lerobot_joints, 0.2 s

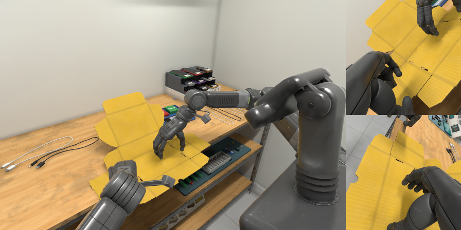R joints 117 34 -93 94 112 -59 -20, 536 -37 878, -1 -2 -100, 23 97 -2, 80, tips 15 -1 124, 21 94 125, 4 94 125, -13 95 122, -27 94 107. L joints 92 70 -66 137 59 -59 46, 480 176 889, 29 -15 -95, -84 43 -32, 26, tips 15 -19 110, 16 -75 110, 6 -44 74, -10 -40 66, -21 -40 59. Torso joints 133. Base. Camera 53 392 1384, 66 -59 -47, -66 -75 3
{"right_j1.pos": 116.8, "right_j2.pos": 34.1, "right_j3.pos": -93.3, "right_j4.pos": 93.8, "right_j5.pos": 112.2, "right_j6.pos": -58.7, "right_j7.pos": -19.7, "right_grip.pos": 83, "right_thumb_x.pos": 14.7, "right_thumb_y.pos": -0.5, "right_thumb_z.pos": 124.5, "right_index_x.pos": 21.4, "right_index_y.pos": 93.8, "right_index_z.pos": 125.3, "right_middle_x.pos": 3.6, "right_middle_y.pos": 94.2, "right_middle_z.pos": 125.2, "right_ring_x.pos": -13.0, "right_ring_y.pos": 94.7, "right_ring_z.pos": 121.7, "right_little_x.pos": -27.3, "right_little_y.pos": 94.2, "right_little_z.pos": 107.3, "left_j1.pos": 92.1, "left_j2.pos": 70.5, "left_j3.pos": -65.6, "left_j4.pos": 137.3, "left_j5.pos": 59.1, "left_j6.pos": -59.1, "left_j7.pos": 46.5, "left_grip.pos": 27, "left_thumb_x.pos": 15.4, "left_thumb_y.pos": -18.8, "left_thumb_z.pos": 110.0, "left_index_x.pos": 16.0, "left_index_y.pos": -74.8, "left_index_z.pos": 110.3, "left_middle_x.pos": 6.2, "left_middle_y.pos": -43.8, "left_middle_z.pos": 73.6, "left_ring_x.pos": -10.1, "left_ring_y.pos": -39.8, "left_ring_z.pos": 65.5, "left_little_x.pos": -21.2, "left_little_y.pos": -39.5, "left_little_z.pos": 59.2, "t1.pos": 132.6, "forward.pos": 0.0, "left.pos": 0.0, "turn_left.pos": 0.0}

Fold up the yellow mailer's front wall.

{"right_j1.pos": 113.3, "right_j2.pos": 29.6, "right_j3.pos": -90.9, "right_j4.pos": 82.2, "right_j5.pos": 115.5, "right_j6.pos": -63.7, "right_j7.pos": -32.4, "right_grip.pos": 82, "right_thumb_x.pos": 14.7, "right_thumb_y.pos": -0.4, "right_thumb_z.pos": 124.5, "right_index_x.pos": 21.3, "right_index_y.pos": 94.0, "right_index_z.pos": 125.2, "right_middle_x.pos": 3.6, "right_middle_y.pos": 94.4, "right_middle_z.pos": 125.2, "right_ring_x.pos": -13.0, "right_ring_y.pos": 94.9, "right_ring_z.pos": 121.7, "right_little_x.pos": -27.5, "right_little_y.pos": 96.1, "right_little_z.pos": 107.1, "left_j1.pos": 92.6, "left_j2.pos": 60.3, "left_j3.pos": -67.1, "left_j4.pos": 140.9, "left_j5.pos": 47.9, "left_j6.pos": -73.8, "left_j7.pos": 62.3, "left_grip.pos": 28, "left_thumb_x.pos": 16.0, "left_thumb_y.pos": -21.2, "left_thumb_z.pos": 108.8, "left_index_x.pos": 16.9, "left_index_y.pos": -71.9, "left_index_z.pos": 107.4, "left_middle_x.pos": 6.2, "left_middle_y.pos": -43.7, "left_middle_z.pos": 73.2, "left_ring_x.pos": -10.2, "left_ring_y.pos": -39.9, "left_ring_z.pos": 65.4, "left_little_x.pos": -20.9, "left_little_y.pos": -39.5, "left_little_z.pos": 59.1, "t1.pos": 132.9, "forward.pos": 0.0, "left.pos": 0.0, "turn_left.pos": 0.0}
